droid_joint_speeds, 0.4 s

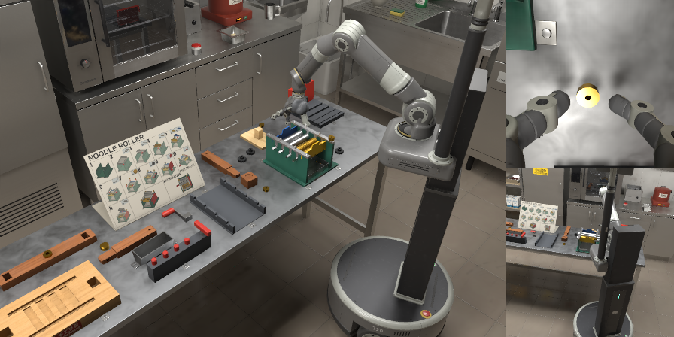R joints -6 47 -29 101 22 45 -30, 602 -155 888, 3 -1 -100, 92 -39 3, 41, tips 0 -33 175, 30 125 157, 0 31 178, -30 124 157. Torso joints 815. Base. Camera 1 1775 2115, 32 -74 -59, -92 -40 1

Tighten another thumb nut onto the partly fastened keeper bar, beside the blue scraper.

[0.02, 0.05, 0.03, -0.01, 0.05, -0.05, -0.01, 0.73, 0.000, 0.000, 0.000, 0.000, 0.000, 0.000, 0.000, 0.000, 0.000, 0.000, 0.000, 0.000, 0.001, 0.000, 0.000, 0.000]
